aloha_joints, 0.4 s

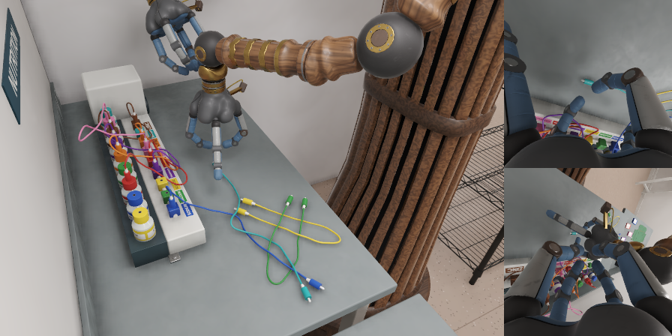R joints 87 48 -101 100 87 -87 -42, 498 -296 1125, -16 63 -76, 56 69 45, 28, tips 0 -24 179, 24 0 179, 0 24 179, -24 0 179. L joints -2 31 -74 70 30 -81 43, 495 -173 927, 1 1 -100, -90 43 0, 26, tips 0 23 162, 145 0 158, 0 -23 163, -146 0 158. Torso joints 708. Base. Camera 861 629 1562, -40 -67 -63, -86 51 1
[-0.031, 0.548, -1.298, 1.230, 0.522, -1.421, 0.748, 0.13, 0.000, 0.023, 0.162, 0.145, 0.000, 0.158, 0.000, -0.023, 0.163, -0.146, 0.000, 0.158, 1.522, 0.836, -1.760, 1.749, 1.516, -1.517, -0.741, 0.15, 0.000, -0.024, 0.179, 0.024, 0.000, 0.179, 0.000, 0.024, 0.179, -0.024, 0.000, 0.179, 0.708, 0.000, 0.000, 0.000]

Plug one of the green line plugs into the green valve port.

[-0.025, 0.546, -1.300, 1.232, 0.520, -1.420, 0.746, 0.13, 0.000, 0.023, 0.162, 0.146, 0.000, 0.158, 0.000, -0.023, 0.163, -0.146, 0.000, 0.158, 1.520, 0.835, -1.760, 1.751, 1.514, -1.516, -0.737, 0.15, 0.000, -0.024, 0.179, 0.024, 0.000, 0.179, 0.000, 0.025, 0.179, -0.024, 0.000, 0.179, 0.708, 0.000, 0.000, 0.000]
